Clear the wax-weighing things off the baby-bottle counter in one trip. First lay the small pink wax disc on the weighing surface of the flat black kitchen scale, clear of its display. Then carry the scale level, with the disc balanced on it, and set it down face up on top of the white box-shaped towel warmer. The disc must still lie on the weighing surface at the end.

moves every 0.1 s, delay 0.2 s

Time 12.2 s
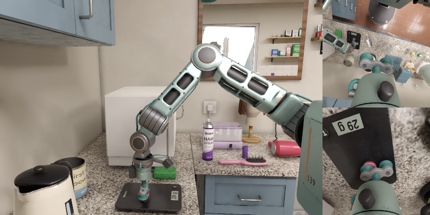C510 R484605438500600500492500400040e535497453 L523467378501600499492500400040e571460323

R517505508
R509508504
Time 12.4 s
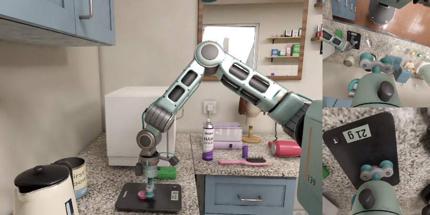C510 R488604439500600500492500400040e538494456 L523467378501600499492500400040e571460323

R503506501
hold
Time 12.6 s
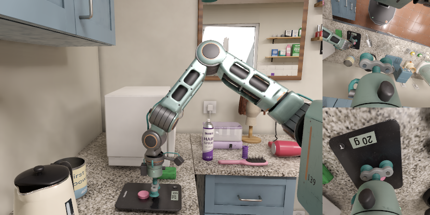C510 R492606442500600500492500400040e539494459 L523467378501600499492499400040e571460323

hold
hold
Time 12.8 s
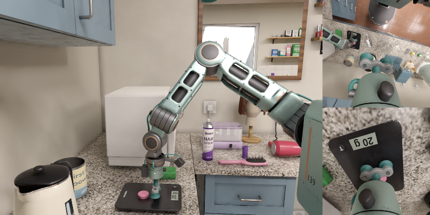C510 R493607442500600500492500400040e539494459 L523467378501600499492499400040e571460323

R500506501500500500460
R499512502500501500500
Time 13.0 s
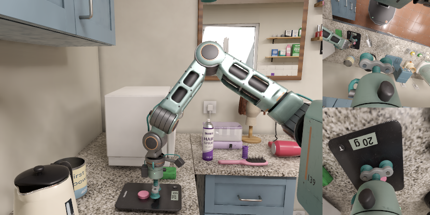C510 R493607442500600500492500400040e539494459 L523467378501600499492499400040e571460323

R498513501
R499510500
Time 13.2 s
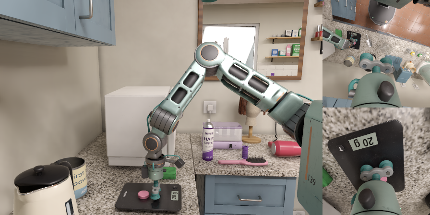C510 R493608442500600500492500400040e538495459 L523467378501600499492499400040e571460323

hold
hold
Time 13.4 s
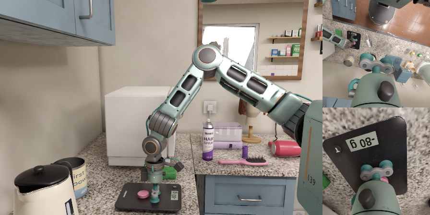C510 R492611442500600500491500400000e537497459 L523467378501600499492499400040e571460323

hold
hold
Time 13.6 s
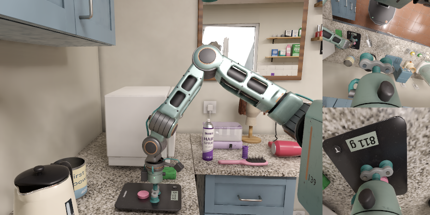C510 R492611442500600500491500400000e537497459 L523466378500600499492500400040e571460323

R501501499e499499500 L499496501e500497501
R501495499e499493500 L499490501e500491501
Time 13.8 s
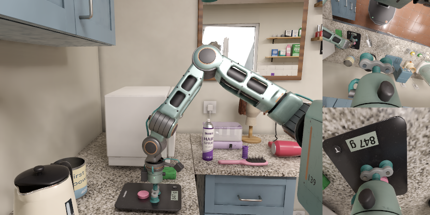C510 R492611442500600500491500400000e537497459 L523467378501600499492500400040e571460323

R501486499e499485499 L500484500e500484500
R500476500e501478499 L501478499e499480500
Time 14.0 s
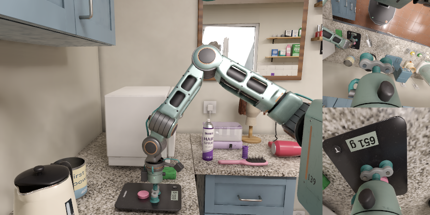C510 R492611442500600500491500400000e537497459 L523465378501600499492500400040e571460323

R500469500e504472500 L502473499e502479504
R500470499e503473500 L502474500e504478506
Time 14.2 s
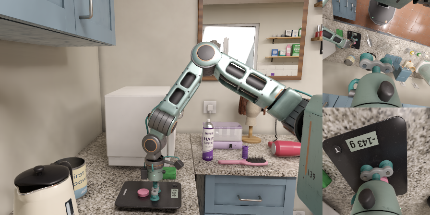C510 R492609442500600500491500400000e536495459 L523463378501600499492499400040e571457323

R501475500e501476500 L501478500e502478502
R500478500e500478500 L500479500e500478499
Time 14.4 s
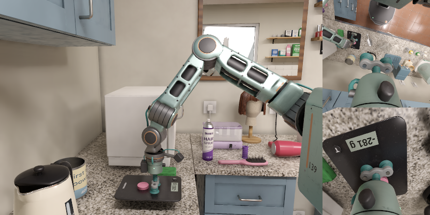C510 R492601442500600500491500400000e537489459 L523456378501600500492500400040e571452324

R499478500e500478500 L499479500e499478499
R500476499e501477500 L500478499e502478502
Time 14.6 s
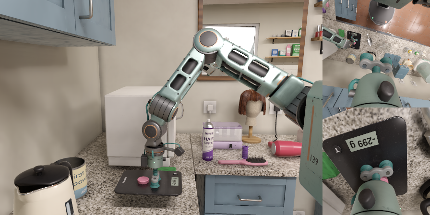C510 R493596442500600500491500400000e537484459 L523451378501600499492499400040e571447325

R501476500e501477500 L501478499e502479501
R501477500e500478500 L502479500e500479499
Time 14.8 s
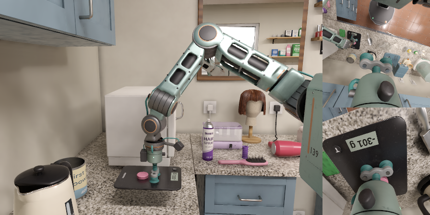C510 R492592442500600500491500400000e537480459 L523446378501600499492499400040e571443324

R501478500e500478500 L501479500e499479499
R500479500e500478500 L499479500e499479499
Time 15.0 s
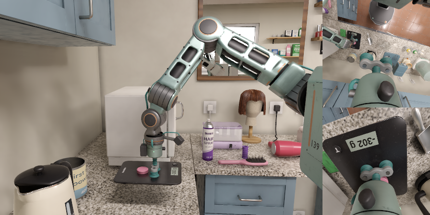C510 R492587442500600500491500400000e537475459 L523442378501600499492500400040e572438325

R500478500e500478500 L499479500e499478499
R500478500e500478500 L500480500e496478496
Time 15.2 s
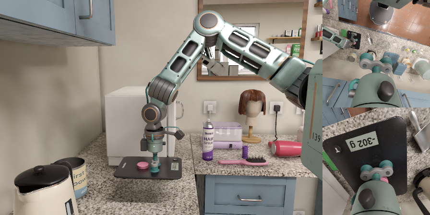C510 R493583442500600500491500400000e537470459 L523437378501600499492499400040e571434325

R500482500e498481499 L501483499e498477494
R500488500e497488499 L501489499e501483496
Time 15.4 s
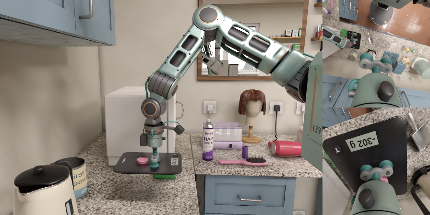C510 R492578442500600500491500400000e537466459 L523433378501600499492499400040e571429324

hold
hold
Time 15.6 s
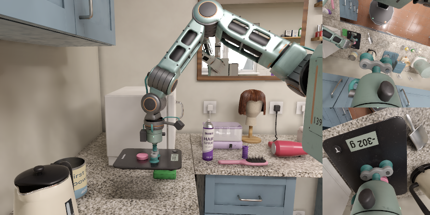C510 R492576442500600500491500400000e537462459 L523430378501600499492499400040e570424323

R500491503
R499482507
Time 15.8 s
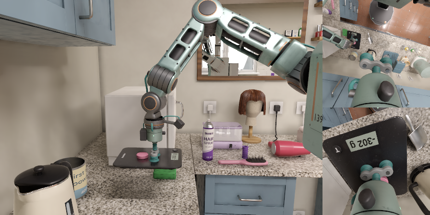C510 R492575442500600500491500400000e536461459 L523429378501600499492499400040e571422323

R498472511
R498464515
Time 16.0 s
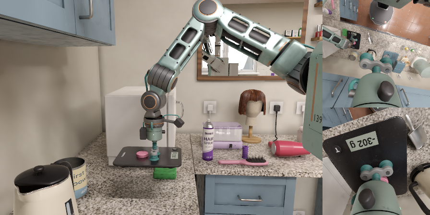C510 R492574443500600500491500400000e537460459 L523429378501600499492499400040e571423323

R498456519
R497451522
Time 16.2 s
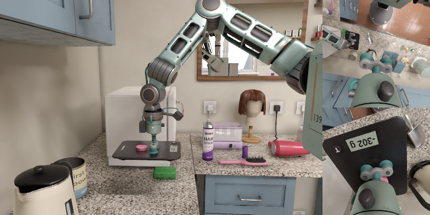C510 R492569445500600500492500400000e540457460 L523429378501600499492499400040e571423323

R496448523
R495447524
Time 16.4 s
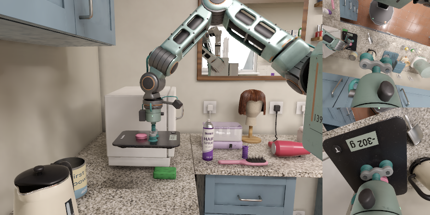C510 R491557450500600500491500400000e544452462 L523429378501600499492499400040e571423323

R495449526
R494450528
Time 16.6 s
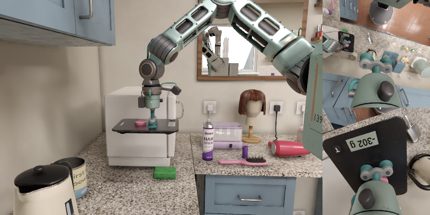C510 R490546455500600500491500400000e550446462 L523429378501600499492499400040e571423323

R494454533
R493459539
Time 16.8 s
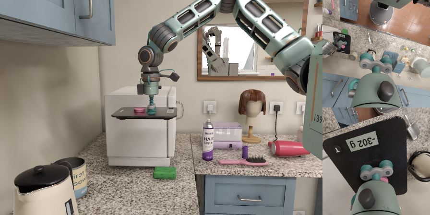C510 R490539459500600500491500400000e554442462 L523429378501600499492499400040e571423323

R493466545501500500500
R492473549
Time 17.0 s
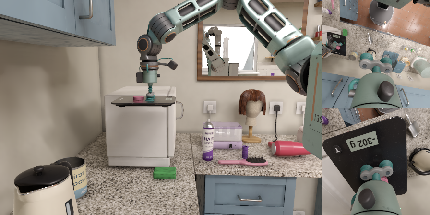C510 R488529465500600500491500400000e557439462 L523429378501600499492500400040e571423323

R491481552
R491488554
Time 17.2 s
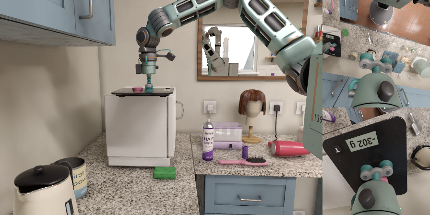C510 R487520477500600500491500400000e558439461 L523429378501600499492500400040e571423323

R491494555
R491499556
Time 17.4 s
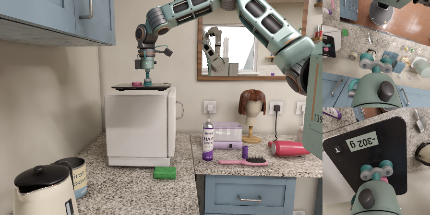C510 R485517489500600499491499400000e557440462 L523429378501600499492500400040e571422323

R492501556
R492502556
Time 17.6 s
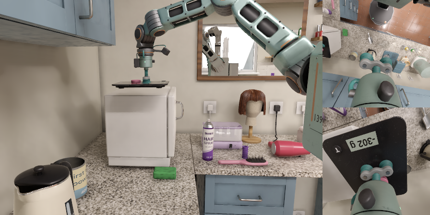C510 R483516500501600499492499400000e553444464 L523429378501600499492500400040e571422323

R492502554
R492505550
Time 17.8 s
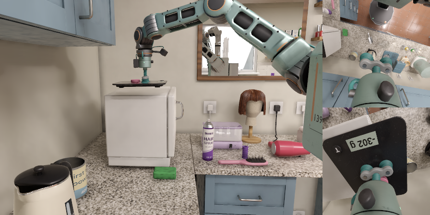C510 R481516512501600499492499400000e549451468 L523429378501600499492500400040e571422323

R494512538
R497518525
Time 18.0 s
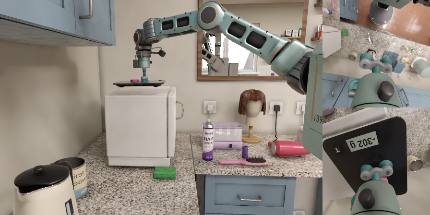C510 R479517523500600499491499400000e545459472 L523429378501600499492499400040e571422323

R499517513501500501500
R500512504
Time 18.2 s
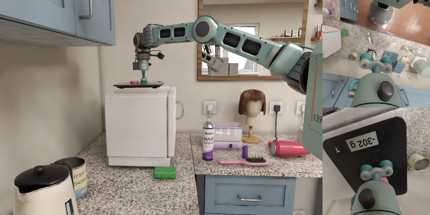C510 R478520531500600499491499400000e541469477 L523429379501600499492499400040e571422323

R500507499
R500504498
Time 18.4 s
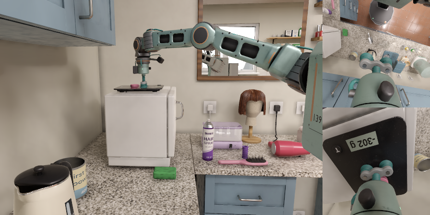C510 R477524533500600500491500400000e541474479 L523429379501600499492499400040e571423323

R500503499
hold
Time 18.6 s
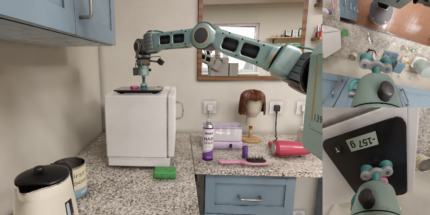C510 R477526533500600500491500400000e541474479 L523429378501600499492499400040e571423323

hold
R500504501501500499530
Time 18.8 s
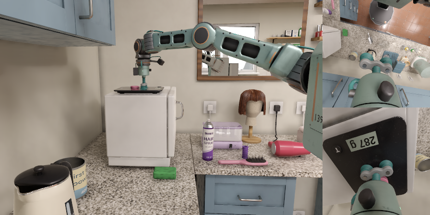C510 R478526533499600500491500400000e541475479 L523429378501600499492500400040e571422323

hold
hold
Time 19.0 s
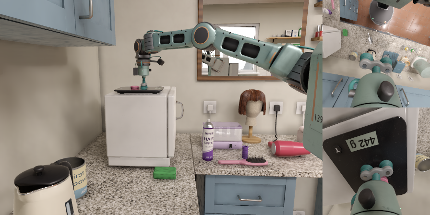C510 R478526533500600500491500400000e541475479 L523429378501600499492500400040e571422323

hold
R499501500
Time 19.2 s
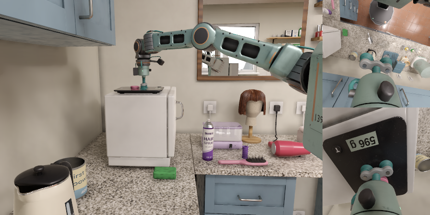C510 R478526533500600500491500400000e541475479 L523429378501600499492500400040e571422323

R500500500500500500500
R500496499
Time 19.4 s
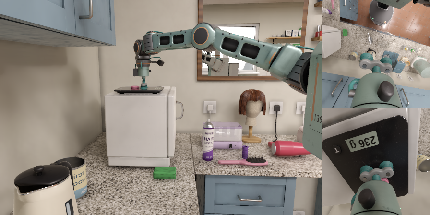C510 R477527533500600500491500400040e540475479 L523429378501600499492499400040e571423323

R501490499
R502479498
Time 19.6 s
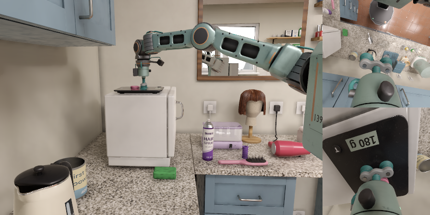C510 R477526533500600500491500400040e540475479 L523429378501600499492499400040e571423323

R505468496
R511462490
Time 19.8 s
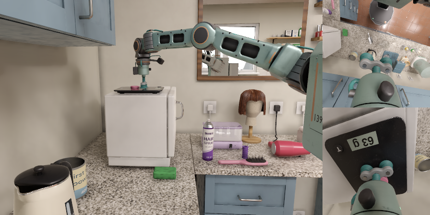C510 R477525533500600500491500400040e541474479 L523429378501600499492499400040e571423323

R520461482
R526464478
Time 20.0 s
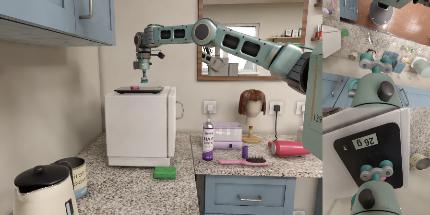C510 R479516532500600500491500400040e541471478 L523429378501600499492499400040e571423323

R526468479
R521476483
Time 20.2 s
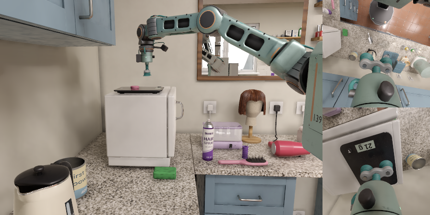C510 R483509528500600500491500400040e545461475 L523429379501600499492499400040e571423323

R514485489 L500500501
R508492494
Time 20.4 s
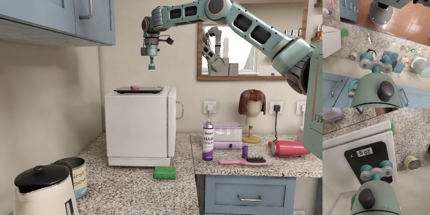C510 R489502523499600501491501400040e551451472 L523429378501600499492500400040e571423323

hold
hold
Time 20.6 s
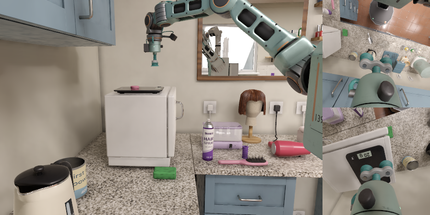C510 R491500522500600501491501400040e554447469 L523429378501600499492500400040e571423323

hold
hold
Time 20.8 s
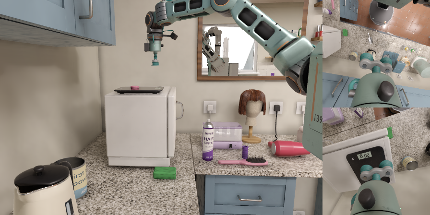C510 R492499521500600500491500400040e555445469 L523429378501600499492499400040e571423323

hold
hold
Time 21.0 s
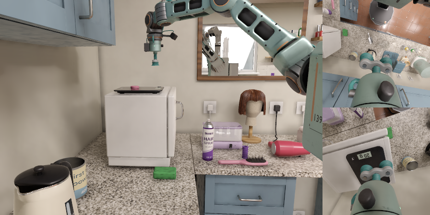C510 R492499521500600500491500400040e555445469 L523429378501600499492499400040e571423323

hold
hold
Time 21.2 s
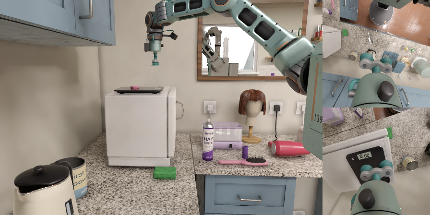C510 R492499521500600500491500400040e555445469 L523429378501600499492499400040e571422323

hold
hold
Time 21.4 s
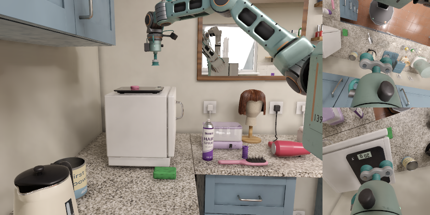C510 R492499521500600500491500400040e555446469 L523429378501600499492499400040e571422323

hold
hold
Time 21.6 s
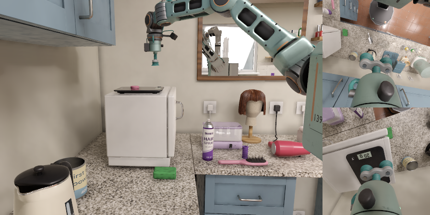C510 R492499521500600500491500400040e555446469 L523429378501600499492499400040e571422323

hold
hold
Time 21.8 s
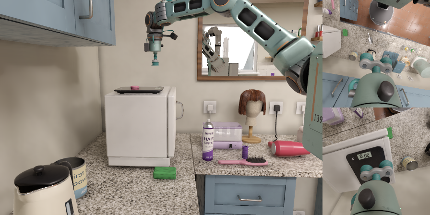C510 R492499521500600500491500400040e555446469 L523429378501600499492499400040e571422323

hold
hold
